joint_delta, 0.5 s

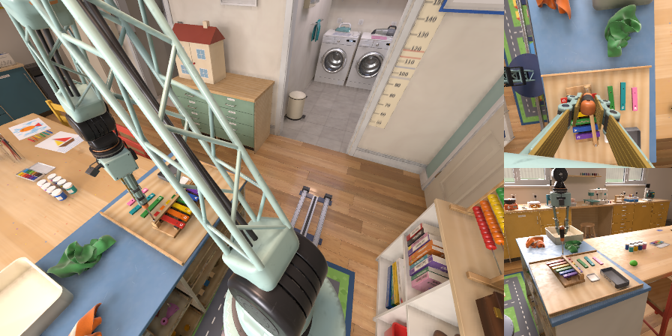R joints 10 34 123 0 24 94, 645 -111 1008, 0 0 -100, 97 -24 0, 31. Torso joints 214. Camera 16 136 1648, 32 -65 -69, -90 -44 0

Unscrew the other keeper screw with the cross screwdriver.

R499500505501494035469
